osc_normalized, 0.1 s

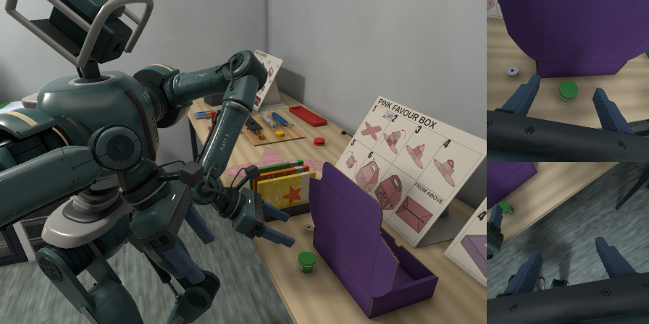R 419 -236 226, 46 13 -88, 29 -96 1, 76. L 490 5 113, 79 32 -52, 38 -92 0, 76. Base. Camera 642 -569 588, -35 82 -46, 93 38 -4

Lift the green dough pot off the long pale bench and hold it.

[0.003, -0.014, -0.001, 0.009, -0.004, -0.056, -0.39, 0.010, -0.022, -0.014, 0.015, -0.015, -0.046, -0.39, 0.000, 0.000, 0.000]
